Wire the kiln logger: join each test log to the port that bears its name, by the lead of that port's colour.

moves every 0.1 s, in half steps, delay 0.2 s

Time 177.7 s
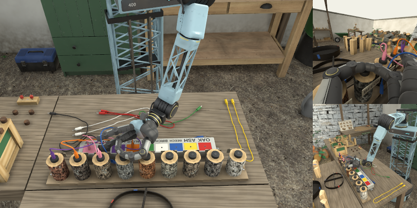C543 R468700401442512420419500559000t500491658i530604672m500507661r470603673e534583489

Ri500497501r500498501
Ri500498501
hold
Rr500498500
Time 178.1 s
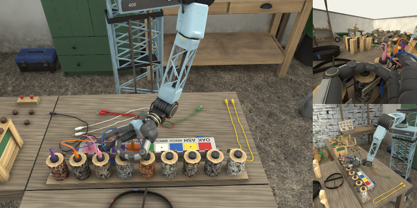C543 R468700401442513420419500559000t500491657i530597675m500507660r470599675e534582489

R502506501
R504500505r500498501
R504484507497500503500r500498501
R506462507e516474512
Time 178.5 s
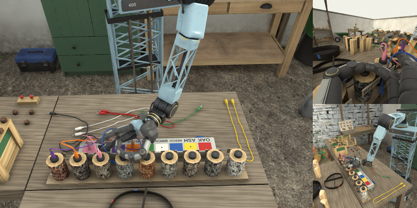C543 R468700401442513420419500559000t500491657i530595676m500507660r470596676e534582489

R506438507493500504500r500499500e519464515
R507420508488500508500e522460519
R510416514482502511500
R516414518479502514500
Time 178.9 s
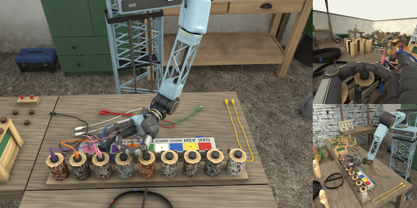C543 R469692403442510419419500558000t500491657i530595676m500507660r470594676e536577491

R522416527478500517500
R527420534476500519500
R538432543478500517500
R545448556482502511500e550494537
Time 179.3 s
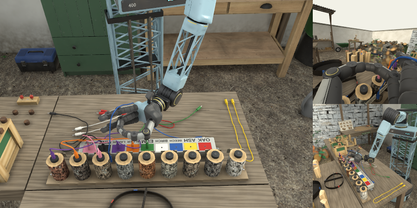C543 R472673407441494419419500559000t500491657i530595676m500507660r470594676e542571496

R553462566490502507500
R557474573
R558484577
R560490578
